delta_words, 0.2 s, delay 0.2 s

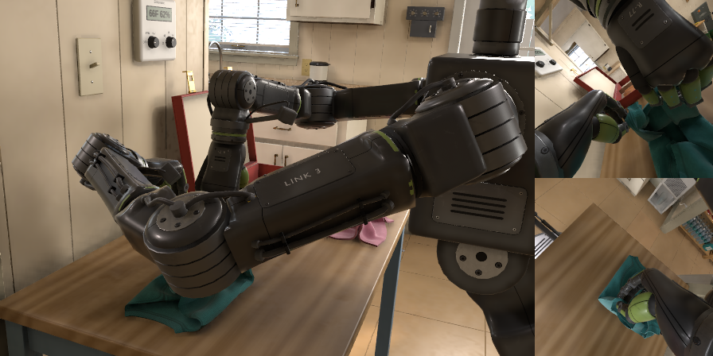R -38 315 856, 19 87 45, -33 49 -81, 1, tips 16 42 123, 21 58 125, 4 58 125, -12 54 122, -27 55 110. L -156 320 897, 17 90 41, -34 44 -83, 0, tips 15 -46 122, 21 -57 125, 4 -53 124, -12 -51 121, -27 -53 109. Base. Camera 461, 1 27 96, 100 -4 0

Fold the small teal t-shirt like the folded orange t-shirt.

R left 11 down 10 near 25 tipaway 3 tipright 1 close 1t501512495i500492497m499497499r500501500l500501500 L left 10 down 10 near 25 tipaway 1 tipright 1t502490496i499510497m500501499r500499500l500499500
